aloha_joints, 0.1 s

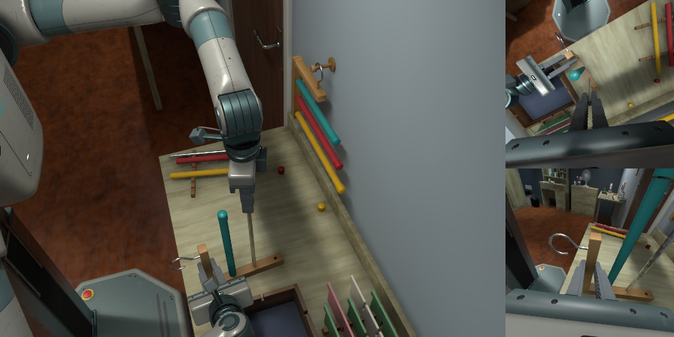R joints 2 43 -20 101 -76 74 -86, 410 -194 113, -9 89 -45, 99 10 0, 19. L joints 95 -7 -102 83 -84 78 71, 528 -178 292, 0 1 -100, 31 95 0, 9. Torso joints 856. Base. Camera 428 -739 1029, 14 66 -74, 96 -27 -6
[1.650, -0.128, -1.778, 1.453, -1.463, 1.370, 1.241, 0.07, 0.034, 0.758, -0.342, 1.766, -1.319, 1.295, -1.495, 0.15, 0.856, 0.000, 0.000, 0.000]

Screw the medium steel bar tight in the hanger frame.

[1.634, -0.122, -1.759, 1.457, -1.485, 1.383, 0.634, 0.00, 0.034, 0.758, -0.343, 1.765, -1.320, 1.295, -1.496, 0.00, 0.856, 0.000, 0.000, 0.000]
